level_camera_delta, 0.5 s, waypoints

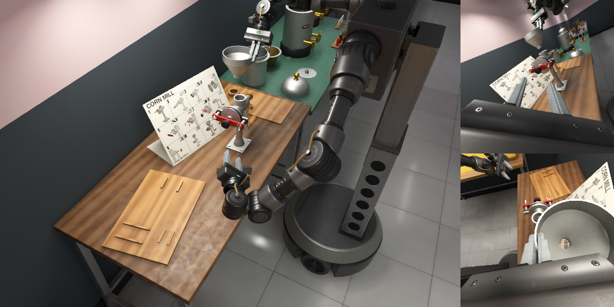R 88 765 1362, -29 71 -64, -91 0 41, 5. L 4 890 903, -3 0 100, 73 68 2, 42. Base. Camera 1155, 0 69 72, 100 1 0

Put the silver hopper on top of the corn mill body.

R508495384500498501496 L501500500 B500500500
